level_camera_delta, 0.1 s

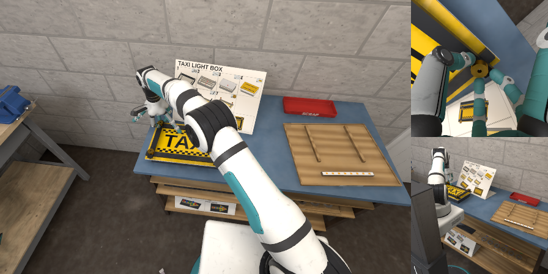R -210 708 618, 0 100 0, 29 0 96, 31, tips 0 -23 146, 112 -37 130, 14 19 146, -14 19 146, -113 -36 129. Base. Head 8 53. Camera 796, 0 80 60, 100 0 0

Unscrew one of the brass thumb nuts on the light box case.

R500501500500553500499t500500500i501500499m500500500r500499500l500500500 B500500500 E500500
